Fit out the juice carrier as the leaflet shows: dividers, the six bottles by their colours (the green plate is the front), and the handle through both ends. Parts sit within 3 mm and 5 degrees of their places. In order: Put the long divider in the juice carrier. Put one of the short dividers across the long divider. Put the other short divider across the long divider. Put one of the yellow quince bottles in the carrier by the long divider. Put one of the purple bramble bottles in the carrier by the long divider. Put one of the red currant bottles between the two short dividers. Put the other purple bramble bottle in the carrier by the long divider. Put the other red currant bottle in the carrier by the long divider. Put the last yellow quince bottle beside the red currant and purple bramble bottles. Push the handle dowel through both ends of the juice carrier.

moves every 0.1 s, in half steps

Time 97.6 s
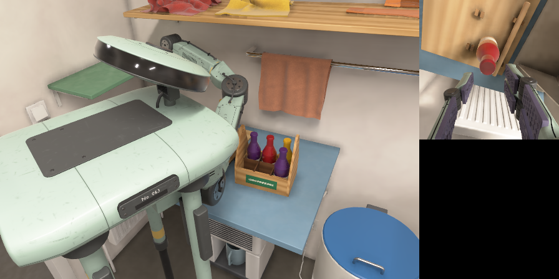C534 R450646560487599502482500402046e517614497

R498510503
hold
hold
R500502500
R500512500
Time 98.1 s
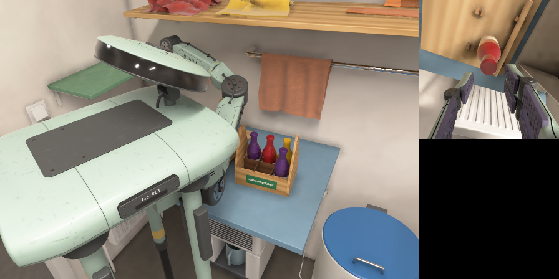C534 R449648561487599503482500402046e518615498

R502524501
R502538501499500502500e514514501
R500548500e516518502
R500546500e513518502
R502538501
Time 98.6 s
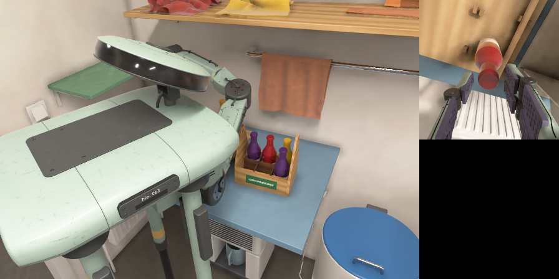C534 R449658561486599502482499402046e521619498

R500524500
R500512500
hold
R500500500
R500500500500500500460
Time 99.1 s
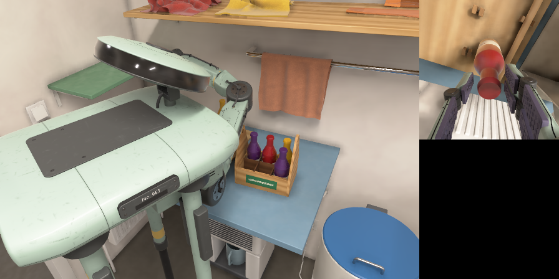C534 R449661561486599502482500402046e522621499

R500500500500500500460
R500500500500500500460
R500500500500500500460
hold
hold
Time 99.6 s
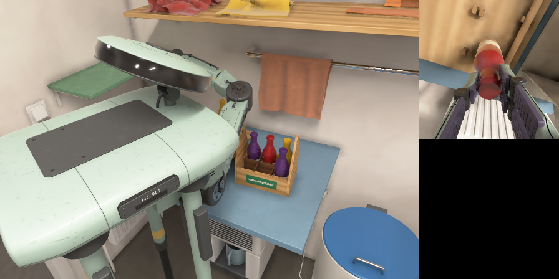C534 R449661561486599502482500402028e522621499

hold
hold
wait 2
R500486500
R500472500
R500456497
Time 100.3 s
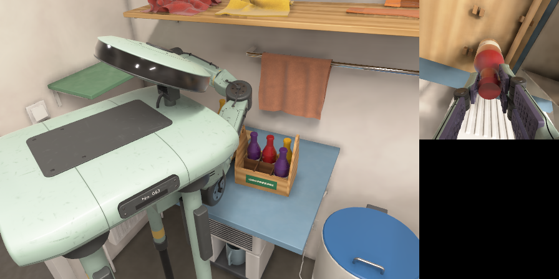C534 R450659561486599502482499402028e521620499

R506446492
R524446478e517470477
R541452461e540470465
R559462444e563480455
R573468434e575486446
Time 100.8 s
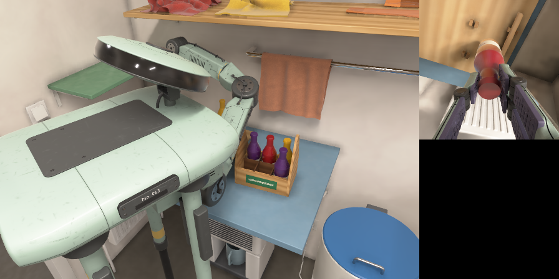C534 R458647553486599503482500402028e529614492

R581476433e579492439
R585480431e577496435
R586488434e573504434
R589492436e572510432
R588496438e566514430
